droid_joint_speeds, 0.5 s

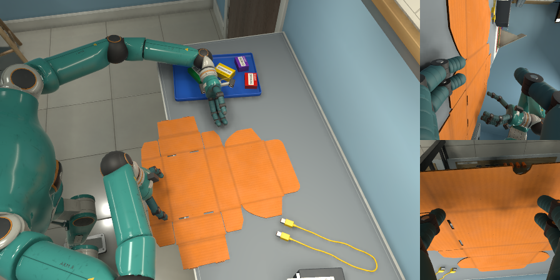R joints 121 66 -75 137 79 -86 9, 434 -101 35, 35 5 -94, -2 100 5, 110, tips 0 -64 146, 12 63 146, -12 63 146. L joints 93 59 -60 56 -16 67 -94, 671 123 61, 8 -98 -16, 1 -16 99, 58, tips 0 38 146, 12 -37 147, -12 -38 147. Torso joints 313. Base. Camera 466 -568 991, 13 54 -83, 98 -21 1

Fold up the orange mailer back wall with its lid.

[-0.11, -0.04, -0.10, 0.00, -0.20, 0.07, 0.02, 0.13, 0.000, 0.000, -0.002, 0.000, 0.000, 0.000, 0.000, 0.000, 0.000, 0.02, -0.08, -0.01, 0.07, -0.04, -0.15, 0.03, 0.53, 0.000, 0.000, 0.000, 0.000, 0.000, 0.000, 0.000, 0.000, 0.000, -0.001, 0.000, 0.000, 0.000]
